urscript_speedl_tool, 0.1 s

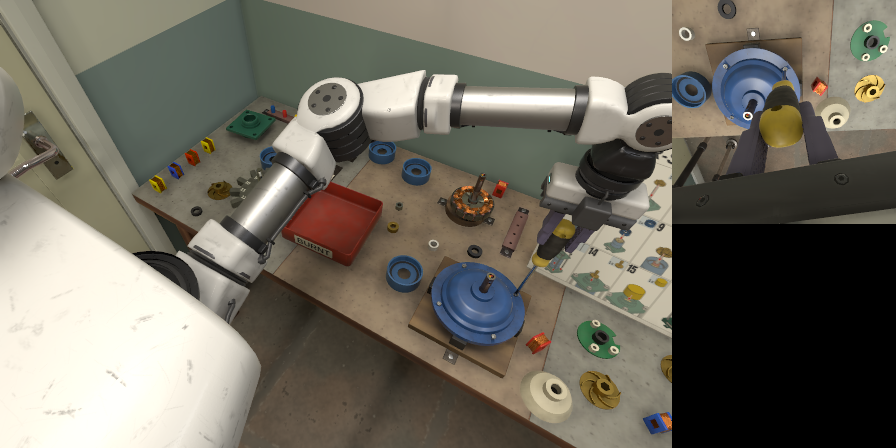R 336 464 348, -2 100 0, 92 1 -38, 30. Base. Camera 1499, 0 77 63, 100 1 0

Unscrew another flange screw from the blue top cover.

speedl(in_tool([-0.002, -0.008, -0.003, 0.01, -0.01, 2.14]), a=5)
rq_move(208)
set_base([0.000, 0.000, 0.00])
